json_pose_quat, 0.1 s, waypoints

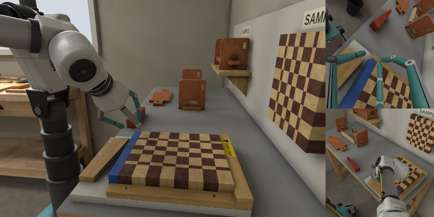R 432 -108 92, 5 72 -69, 93 23 30, 34, tips 0 -49 200, 9 5 200, -9 6 200. Camera 682 -630 324, -28 91 -31, 95 30 -1
{"arm": {"position": [0.432, -0.108, 0.092], "rotation": [0.199, -0.521, -0.759, -0.336], "gripper": 0.034, "thumb": [0.000, -0.049, 0.200], "index": [0.009, 0.005, 0.200], "middle": [-0.009, 0.006, 0.200]}}

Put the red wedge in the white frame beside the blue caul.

{"arm": {"position": [0.401, -0.029, 0.085], "rotation": [0.221, -0.542, -0.745, -0.320], "thumb": [0.000, -0.048, 0.199], "index": [0.010, 0.006, 0.200]}}
